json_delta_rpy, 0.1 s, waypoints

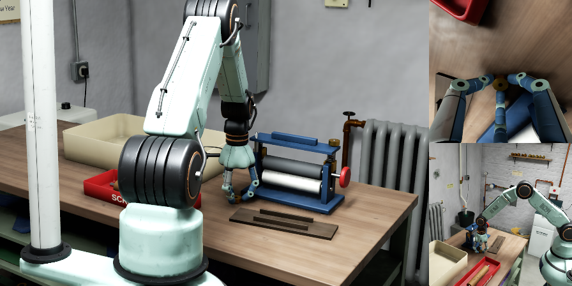R 542 85 20, 0 0 -100, 99 -13 0, 29, tips 0 -22 147, 20 11 146, -19 11 147. Base. Camera -835 -469 638, 87 39 -30, 41 -91 0

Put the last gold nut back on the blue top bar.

{"arm": {"grip": 0.08, "thumb": {"thumb_x": 0.0, "thumb_y": 5.0, "thumb_z": 0.0}, "index": {"index_x": -4.0, "index_y": -2.0, "index_z": 0.0}, "middle": {"middle_x": 5.0, "middle_y": -3.0, "middle_z": 0.0}}, "base": {"forward": 0.0, "left": 0.1, "turn_left": 0.0}}
